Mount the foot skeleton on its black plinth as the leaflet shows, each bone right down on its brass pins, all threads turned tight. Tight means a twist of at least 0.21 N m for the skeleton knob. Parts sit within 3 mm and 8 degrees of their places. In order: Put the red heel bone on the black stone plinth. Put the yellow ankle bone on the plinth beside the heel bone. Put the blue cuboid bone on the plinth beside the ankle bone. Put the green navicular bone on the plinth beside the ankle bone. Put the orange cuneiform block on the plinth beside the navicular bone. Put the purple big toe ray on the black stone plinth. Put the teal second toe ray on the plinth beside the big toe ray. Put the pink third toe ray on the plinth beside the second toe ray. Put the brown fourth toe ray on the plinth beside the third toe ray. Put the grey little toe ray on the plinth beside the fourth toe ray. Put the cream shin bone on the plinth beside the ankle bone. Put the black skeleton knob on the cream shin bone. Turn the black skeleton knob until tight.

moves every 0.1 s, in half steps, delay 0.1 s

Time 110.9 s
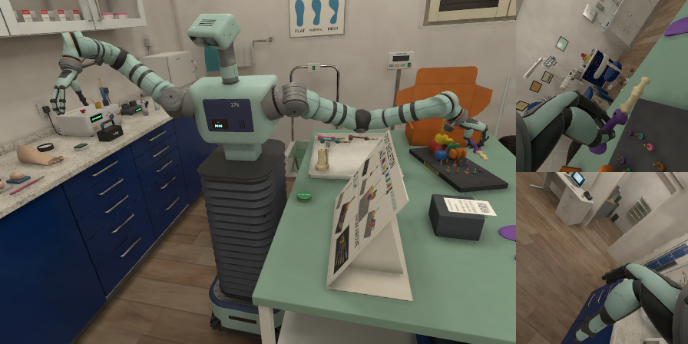C526 R350548497500600500472500404081t513490603i518589604m503590605e356522591 L687614511524596511405521525009t513473604i519452605m504451605e596596552

L531538526500466498500
L528536523502470498500
L521528517502474500500
L514522511500478500500
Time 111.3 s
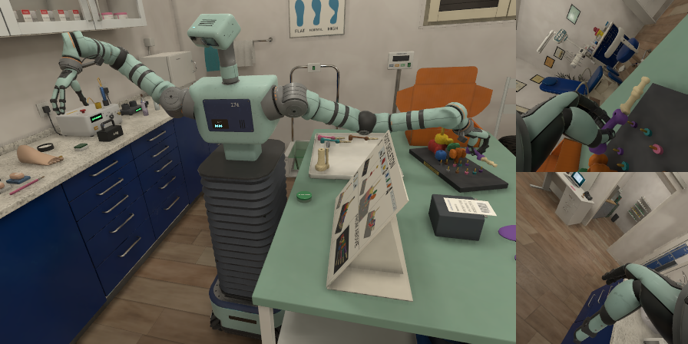C526 R350548497500600500472500404081t513490603i518589604m503590605e356522591 L694624517520596518402520500009t513473604i519452605m504451605e597596544

L506518508500484498500
L502510502500492498500
L500504502500496500500
hold
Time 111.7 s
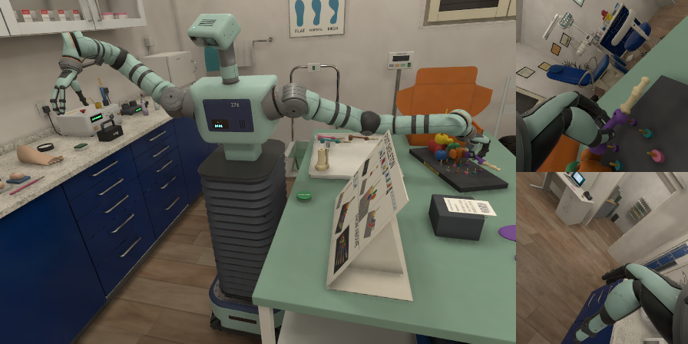C526 R350548497500600500472500404081t513490603i518589604m503590605e356522591 L696629518518596520403521488009t513473604i519452605m504451605e598594539

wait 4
L498496500
hold
hold
hold
L502498502
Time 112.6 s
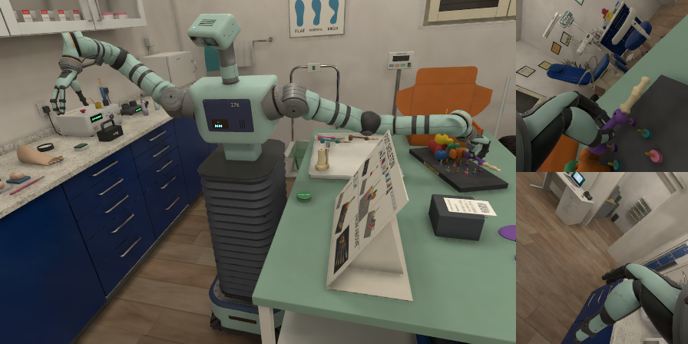C526 R350548497500600500472500404081t513490603i518589604m503590605e356522591 L696629518518596520403521487009t513473604i519452605m504451605e598594539

L503500503500498502500
L505502505
L505504505500498500500
L503504505500498500500
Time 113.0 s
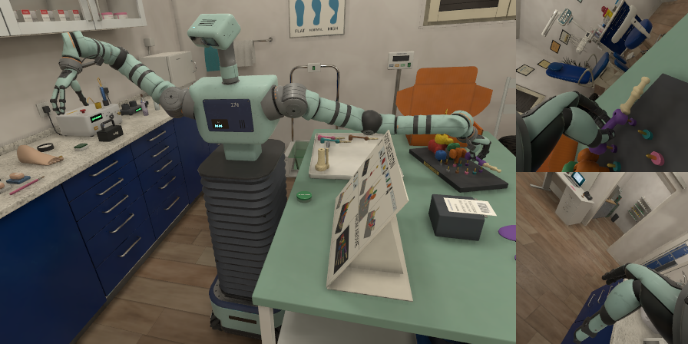C526 R350548497500600500472500404081t513490603i518589604m503590605e356522591 L697630519517596520403520486009t513473604i519452605m504451605e599593537

L502506502
L500506502
L500506502
L498504502
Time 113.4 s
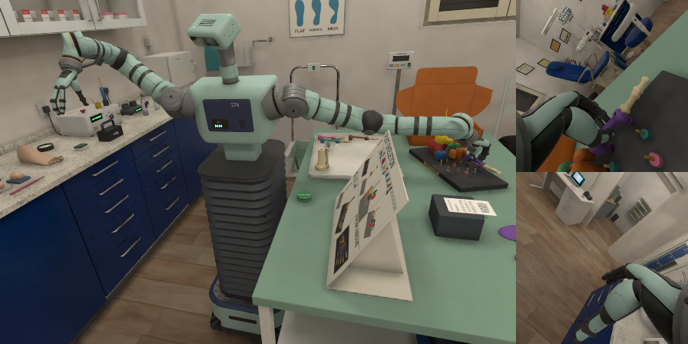C526 R350548497500600500472500404081t513490603i518589604m503590605e356522591 L697633519516597521403519485009t513473604i519452605m504451605e599593536

L498500500
hold
hold
hold
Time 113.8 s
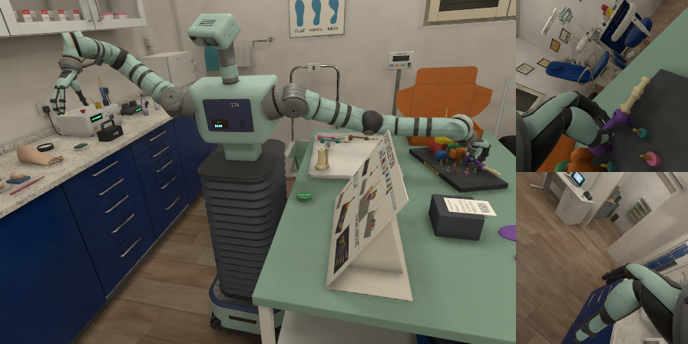C526 R350548497500600500472500404081t513490603i518589604m503590605e356522591 L697633519516596521403519486009t513473604i519452605m504451605e599593536

L500498502
L500500502500498500500
L498502502
L498506500
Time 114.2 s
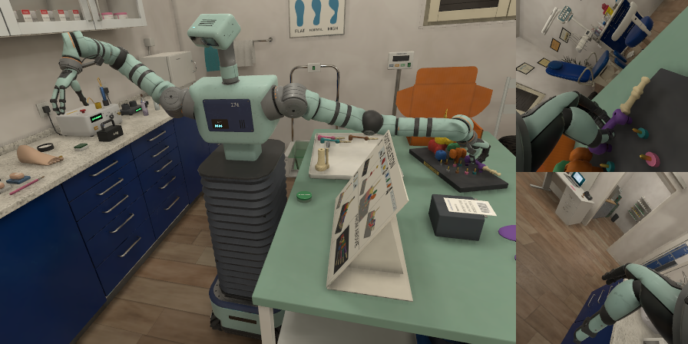C526 R350548497500600500472500404081t513490603i518589604m503590605e356522591 L698634519516596521403519485009t513473604i519452605m504451605e599593535

L498508502
L500504502
L500500502
hold
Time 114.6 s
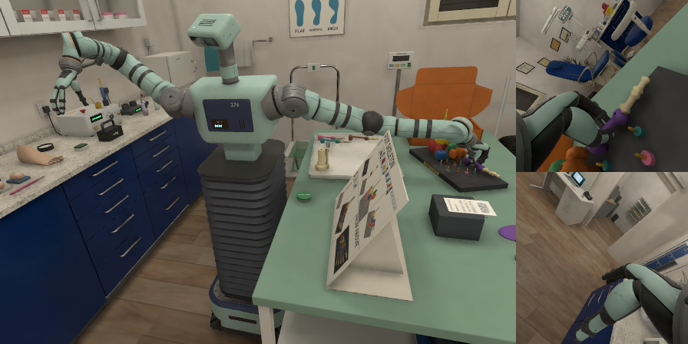C526 R349549497500600500472500404081t513490603i518589604m503590605e356522591 L697636519516596521403520485009t513473604i519452605m504451605e599593534

hold
Lt501488496i499508497m500506497
Lt501495499i499503499m500502499
Lt500501500i500499500m500499500
Lt500501500
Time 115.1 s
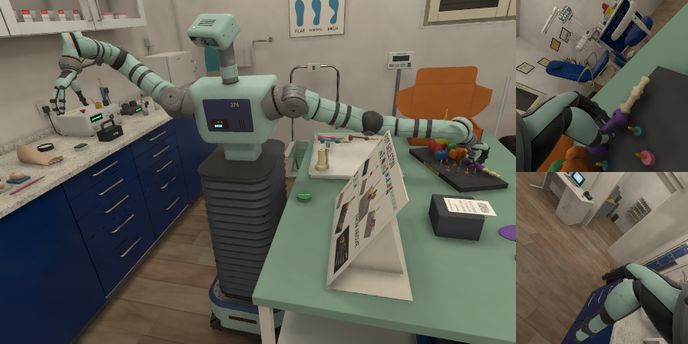C526 R350549497500600500472500404081t513490603i518589604m503590605e356522591 L697636519516596521403520485010t513474604i518452605m504452605e599593535

Lt500501500i500498500m500498500
Lt500502500i500498500m500497500
Lt500503500i500496500m500496500
hold
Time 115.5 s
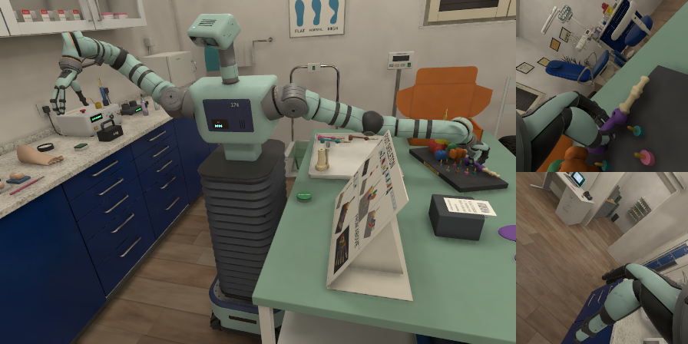C526 R350548497500600500472500404081t513490603i518589604m503590605e356522591 L697636519516596521403519485014t513476604i518449605m504449605e599593535

Lt500501500i500497500m500497500
Lt500499500
hold
L496486499
L495474497
